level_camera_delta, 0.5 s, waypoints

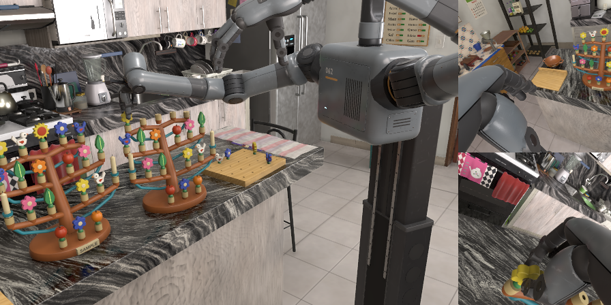R -379 383 1469, -5 100 6, -40 -7 91, 4, tips 16 32 123, 25 60 125, 6 44 67, -13 41 60. L 35 102 755, -10 94 33, 99 7 11, 96, tips 17 13 122, 29 -106 123, 6 -107 125, -18 -107 121. Base. Camera 743, -1 35 94, 100 3 0

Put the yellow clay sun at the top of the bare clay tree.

R500500500500500500513t500491500i501510500m500500504r500499504 B500500500
